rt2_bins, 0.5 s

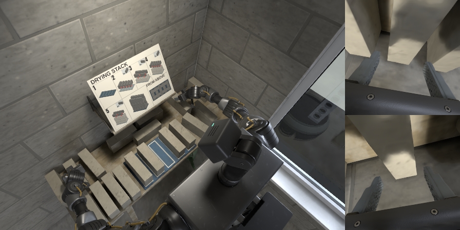R 691 -471 825, 63 -1 -78, 1 100 0, 70. L 689 378 823, 63 0 -78, 0 100 0, 74. Base. Camera 29 297 2068, 38 -41 -83, -67 -74 5

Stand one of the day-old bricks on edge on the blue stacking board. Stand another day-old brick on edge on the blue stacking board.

0 128 128 128 128 128 128 93 128 128 95 126 129 126 84 128 128 128
